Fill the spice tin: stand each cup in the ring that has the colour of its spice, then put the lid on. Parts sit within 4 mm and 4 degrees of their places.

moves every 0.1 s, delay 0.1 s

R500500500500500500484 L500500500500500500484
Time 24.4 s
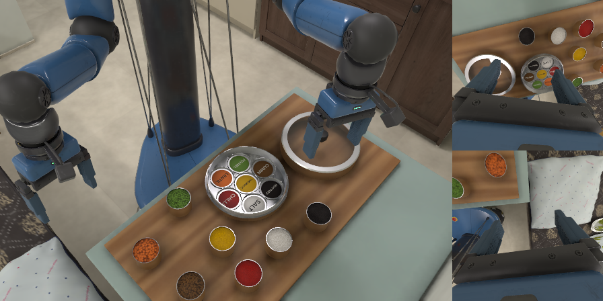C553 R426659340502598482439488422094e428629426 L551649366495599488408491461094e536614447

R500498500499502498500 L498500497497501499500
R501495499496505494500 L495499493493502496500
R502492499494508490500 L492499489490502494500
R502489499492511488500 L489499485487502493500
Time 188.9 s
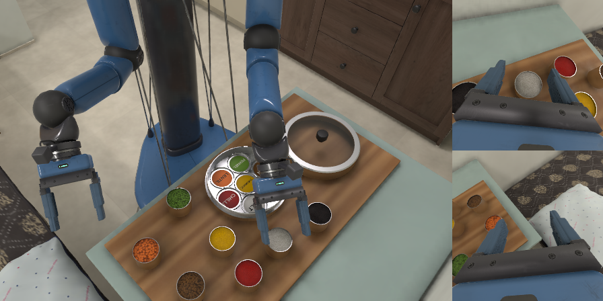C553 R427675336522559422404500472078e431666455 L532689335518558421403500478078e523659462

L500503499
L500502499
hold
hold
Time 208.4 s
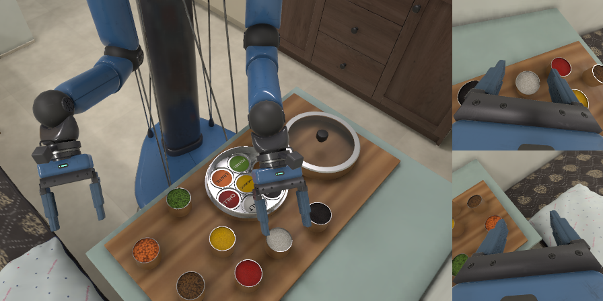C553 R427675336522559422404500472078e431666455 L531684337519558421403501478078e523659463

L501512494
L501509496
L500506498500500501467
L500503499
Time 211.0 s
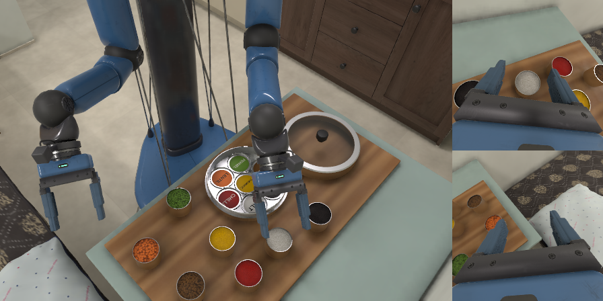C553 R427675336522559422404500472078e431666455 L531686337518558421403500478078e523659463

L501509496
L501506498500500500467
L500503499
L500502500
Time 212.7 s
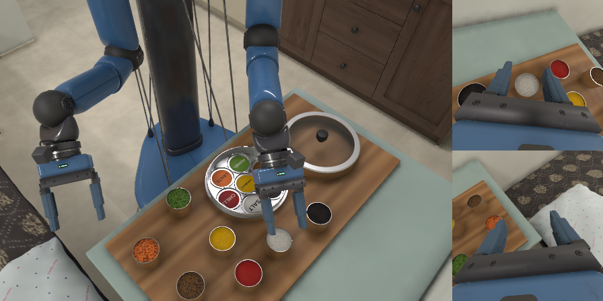C553 R427675336522559422404500472078e431666455 L531682337518558421403500478063e523659463

hold
hold
hold
hold
L501507498
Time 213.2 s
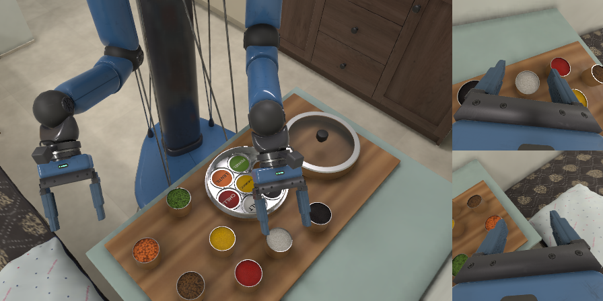C553 R427675336522559422404500472078e431666455 L531683338518558421403500478078e523660464

L501513495
L501514494
L501512494
L501509496
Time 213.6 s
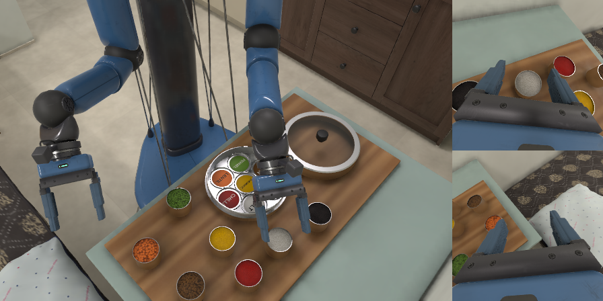C553 R427675336522559422404500472078e431666455 L532688336518558421403500478078e523659462

L501506498500500500467
L500503499
L500502499
hold
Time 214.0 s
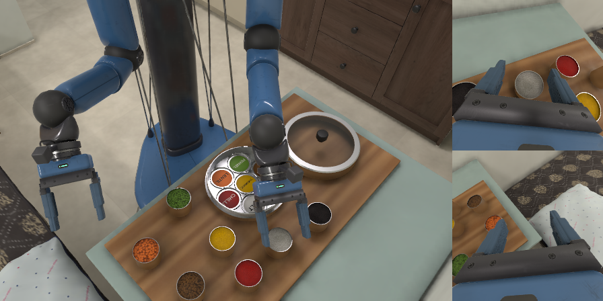C553 R427675336522559422404500472078e431666455 L532690335518558421403500478078e523659461

hold
hold
hold
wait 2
L500492501
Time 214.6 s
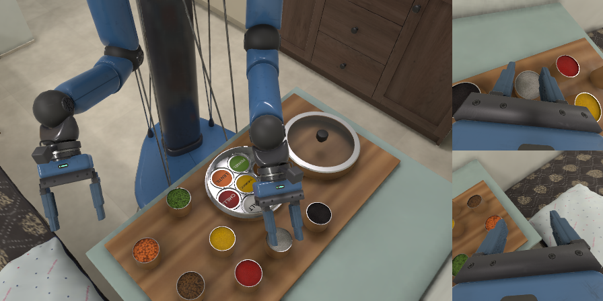C553 R427675336522559422404500472078e431666455 L532690334518558421403500478045e523659461

L500484501500500500533
L499479504
L498478507
L498489508
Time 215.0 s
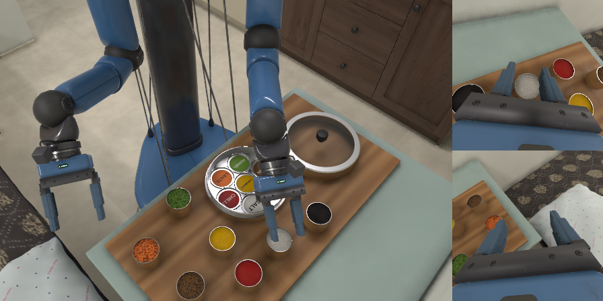C553 R427675336522559422404500472078e431666455 L532685335518558421403500478045e523659461

L499501506
L500504503
hold
hold
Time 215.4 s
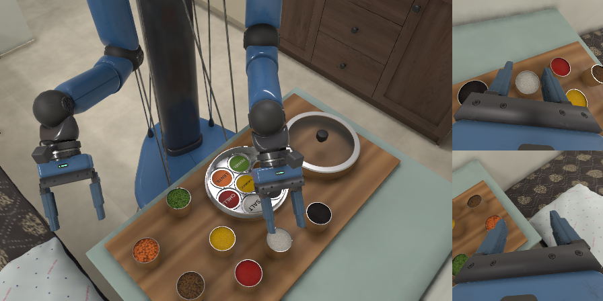C553 R427675336522559422404500472078e431666455 L531683338518558421403500478060e523660463

hold
hold
hold
L500506498
L501513495
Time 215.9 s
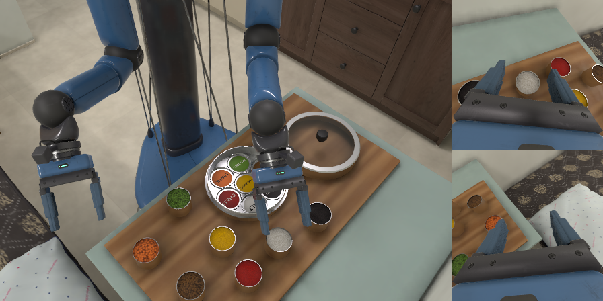C553 R427675336522559422404500472078e431666455 L531683338518558421403500478078e523660464

L501514494
L501512494
L501509496
L500506498500500500467
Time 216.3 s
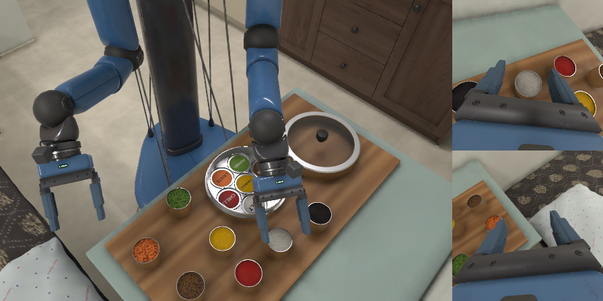C553 R427675336522559422404500472078e431666455 L532688335518558421403500478078e523659462

L500503499
L500502499
hold
hold
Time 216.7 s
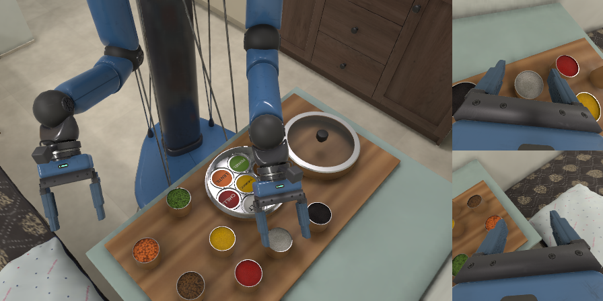C553 R427675336522559422404500472078e431666455 L532690334518558421403500478077e523659461

hold
hold
hold
hold
L500493501
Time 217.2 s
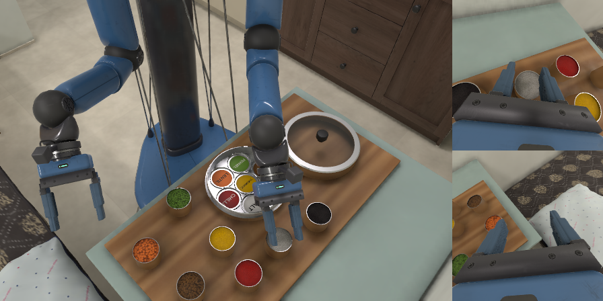C553 R427675336522559422404500472078e431666455 L532690334518558421403500478045e523659461

L500484501500500500533
L499478504
L498478507
L498489508
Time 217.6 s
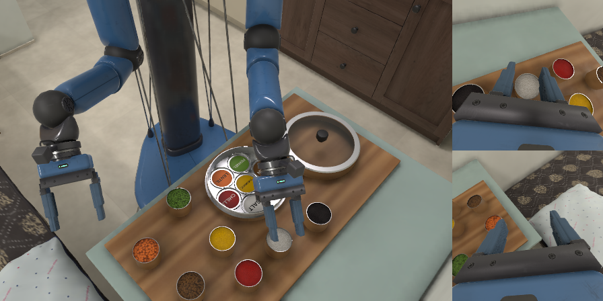C553 R427675336522559422404500472078e431666455 L532685335518558421403500478047e523659461

L499501506
L500504503
hold
hold
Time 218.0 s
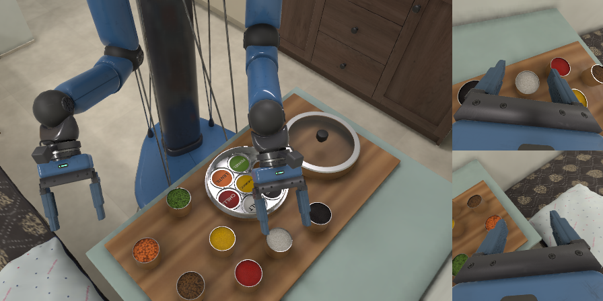C553 R427675336522559422404500472078e431666455 L531683338518558421403500478078e523660464

hold
L501507498
L501513495
L501514494
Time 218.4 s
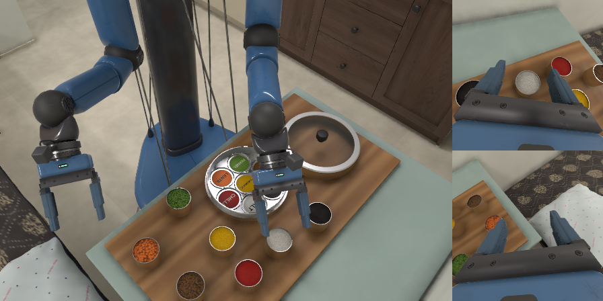C553 R427675336522559422404500472078e431666455 L531685337518558421403500478078e523660463

L501512494
L501509496
L501506498500500500467
L500503499
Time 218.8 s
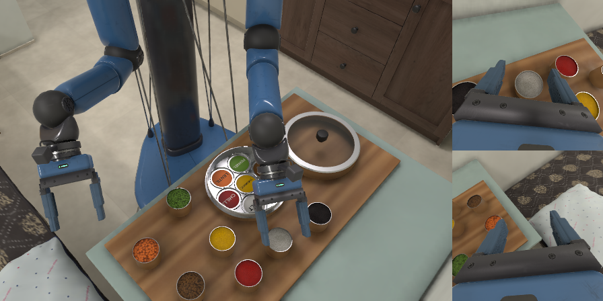C553 R427675336522559422404500472078e431666455 L532690335518558421403500478078e523659461

L500502499
hold
hold
hold
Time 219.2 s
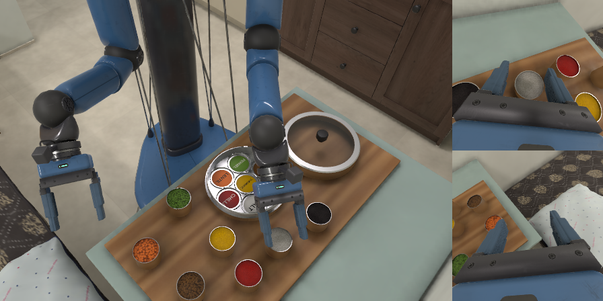C553 R427675336522559422404500472078e431666455 L532691334518558421403500478058e523659461

hold
hold
hold
L500492500
L500484501499500500533
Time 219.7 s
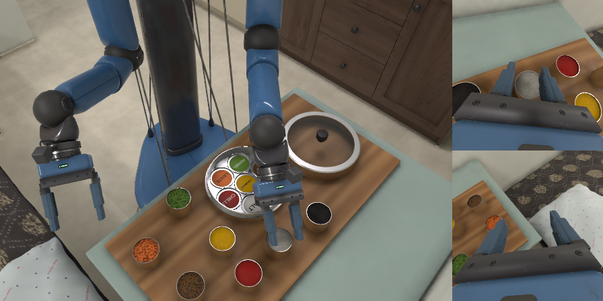C553 R427675336522559422404500472078e431666455 L532690334518558421403500478045e523659461

L499478504
L498478508
L498489508
L499501506
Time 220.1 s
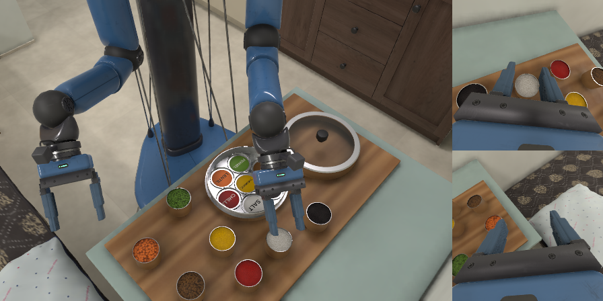C553 R427675336522559422404500472078e431666455 L531682337518557420403500478045e523659462

L500504503
L500502501
hold
hold
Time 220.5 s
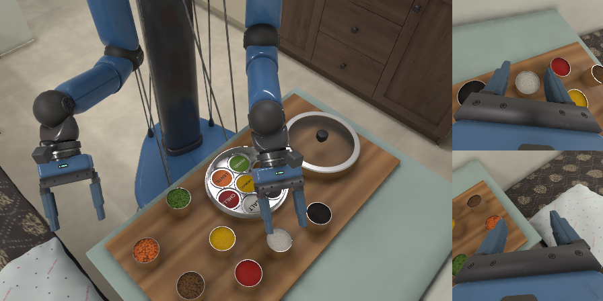C553 R427675336522559422404500472078e431666455 L531683338518557420403500478069e523660464

hold
hold
L501506497
L501512494
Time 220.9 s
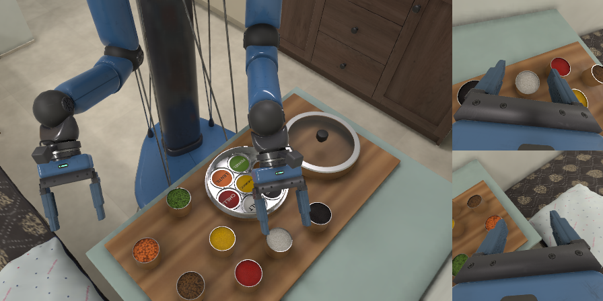C553 R427675336522559422404500472078e431666455 L531683338518557420403500478078e523660464

L501514494
L501513495
L501509496
L501505497500501500467
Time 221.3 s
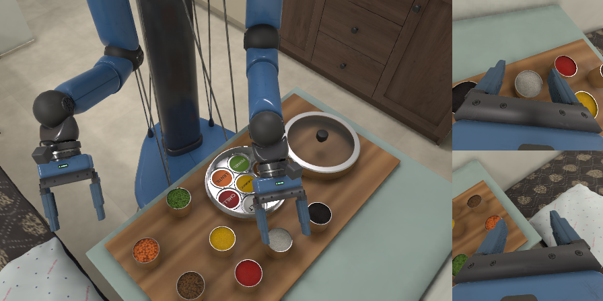C553 R427675336522559422404500472078e431666455 L532689335518557420403500478078e523659462

L500503498
L500502499
hold
L500500500
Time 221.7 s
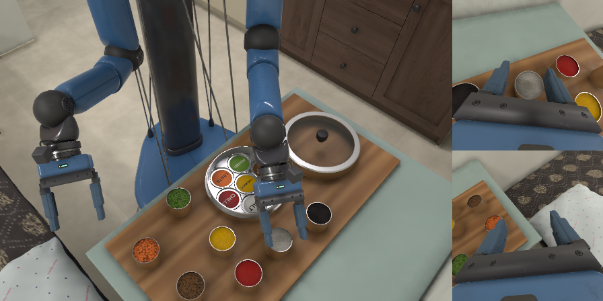C553 R427675336522559422404500472078e431666455 L532690334518557420402500478057e523659461

hold
hold
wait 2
L500492501
L500484501500500500533
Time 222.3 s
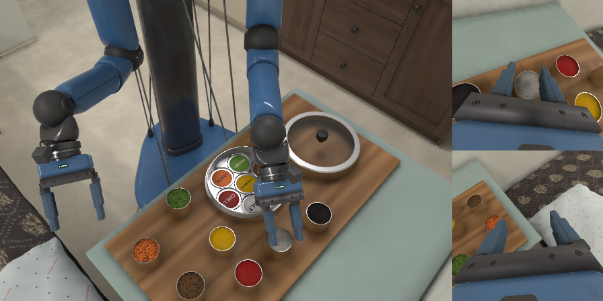C553 R427675336522559422404500472078e431666455 L532690334518558420402500478045e523659461

L499479504
L498478507
L498489508
L499501507
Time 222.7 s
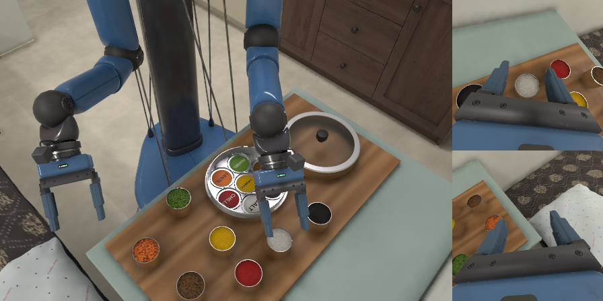C553 R427675336522559422404500472078e431666455 L531682336518557420402500478073e523659462

hold
hold
L500500500
hold
L500501500
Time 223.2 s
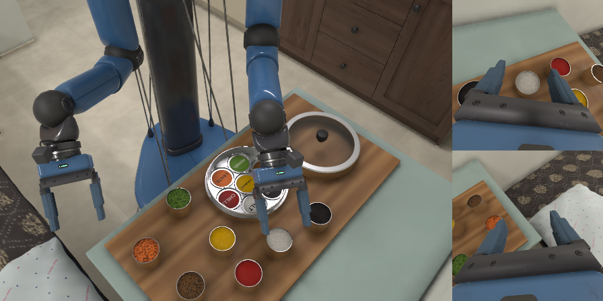C553 R427675336522559422404500472078e431666455 L531683338518557420402500478078e523660464

L500506497
L501512495
L501514494
L501512494
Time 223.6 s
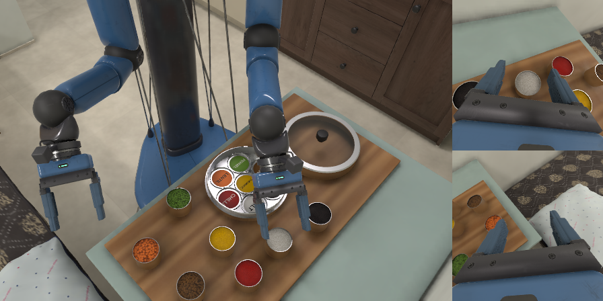C553 R427675336522559422404500472078e431666455 L531687336518558420402500478078e523659463

L501509496
L500506498500500500467
L500503499
L500502499
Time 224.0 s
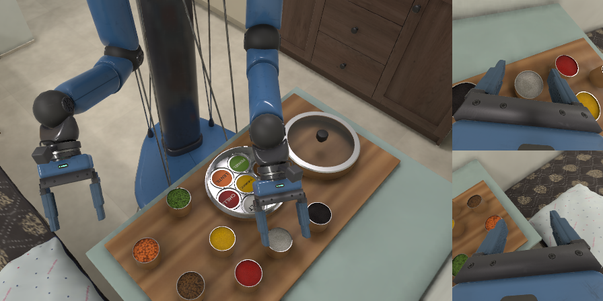C553 R427675336522559422404500472078e431666455 L532690335518558420402500478078e523659462

hold
hold
hold
hold
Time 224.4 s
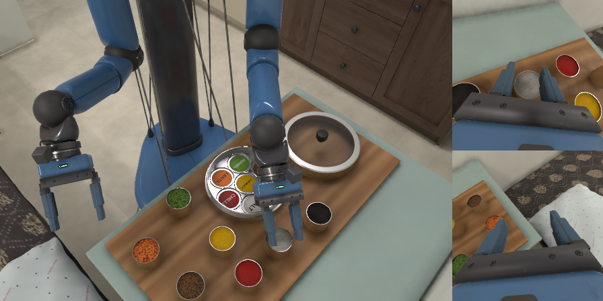C553 R427675336522559422404500472078e431666455 L532691334518558420402500478045e523659461

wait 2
L500492500
L500484501500500500533
L499478505
L499478508
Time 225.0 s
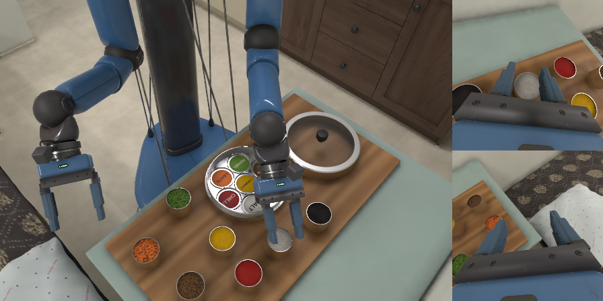C553 R427675336522559422404500472078e431666455 L532687334518558420402500478045e523659461

L499489508
L499501506
L499504503
hold
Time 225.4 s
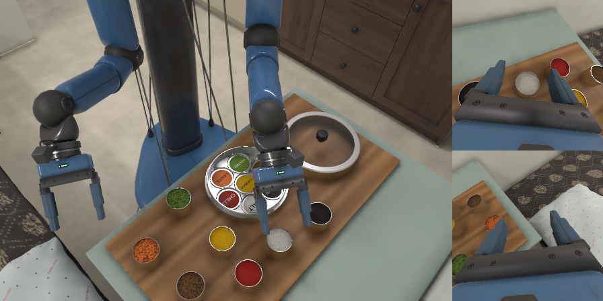C553 R427675336522559422404500472078e431666455 L531682338518558420402500478078e523660464

L500501500
hold
L500501500
L501506498
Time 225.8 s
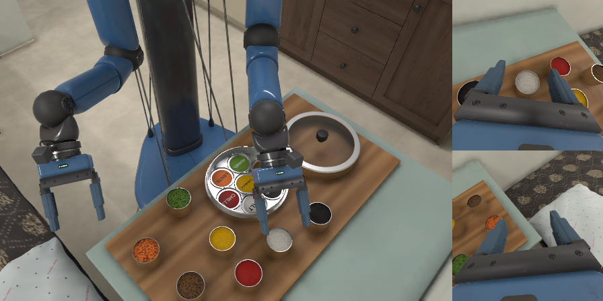C553 R427675336522559422404500472078e431666455 L531683338518558420402500478078e523660464

L501511495
L501513493
L501513494
L501509496
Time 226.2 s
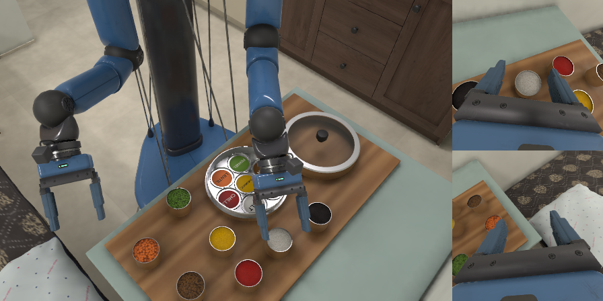C553 R427675336522559422404500472078e431666455 L531687336518558420402500478078e523659463

L501506497500500500467
hold
L500502500
L500501500
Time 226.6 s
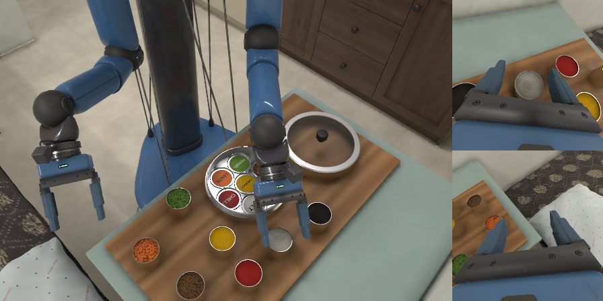C553 R427675336522559422404500472078e431666455 L532690334518558420402500478076e523659461

hold
hold
hold
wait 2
L500492500
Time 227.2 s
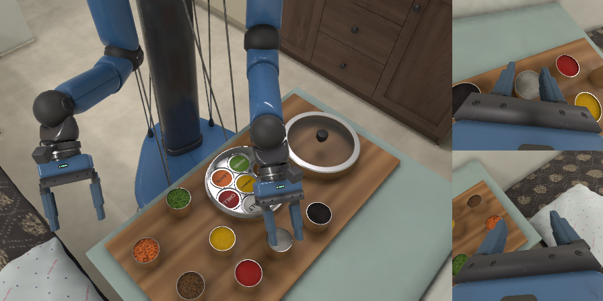C553 R427675336522559422404500472078e431666455 L532690334518558420402500478045e523659461

L500484501500500500533
L499478504
L498478508
L498489508
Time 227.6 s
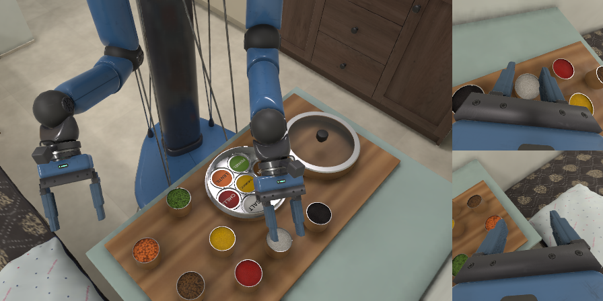C553 R427675336522559422404500472078e431666455 L532685335518558420402500478052e523659462

L499501506
L500504503
L500502501
hold
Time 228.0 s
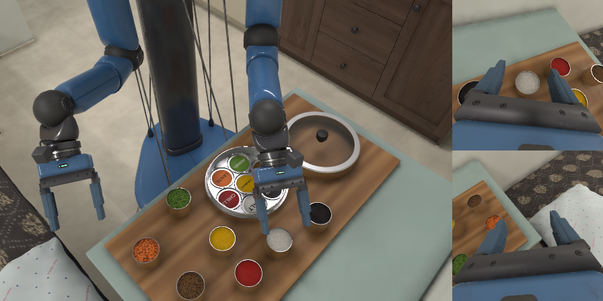C553 R427675336522559422404500472078e431666455 L531683338518558420402500478078e523660464

hold
L500506498
L501513495
L501514493
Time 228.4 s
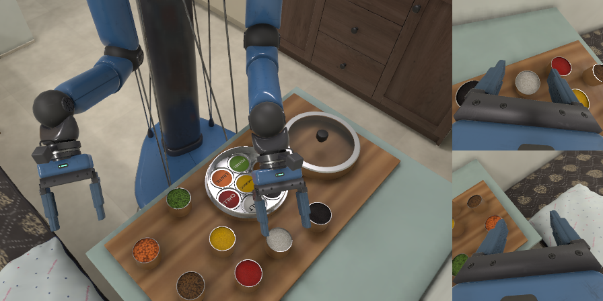C553 R427675336522559422404500472078e431666455 L531685337518558420402500478078e523660464

L501512494
L501509496
L501506498500500500467
L500503499
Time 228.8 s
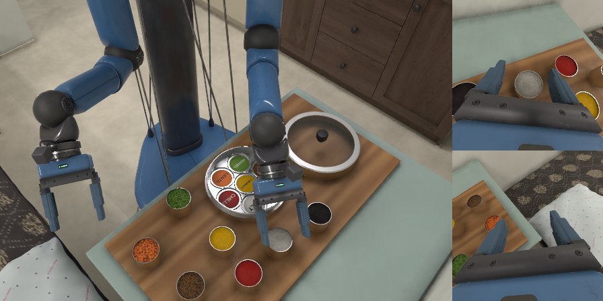C553 R427675336522559422404500472078e431666455 L532690335518558420402500478078e523659462

L500502499
hold
hold
hold
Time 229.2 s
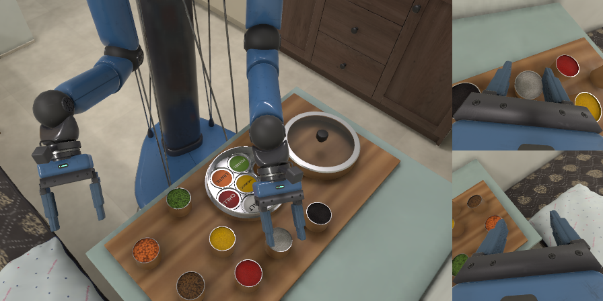C553 R427675336522559422404500472078e431666455 L532691334518558420402500478050e523659461

hold
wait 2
L500492501
L500484501500500500533
L499479504
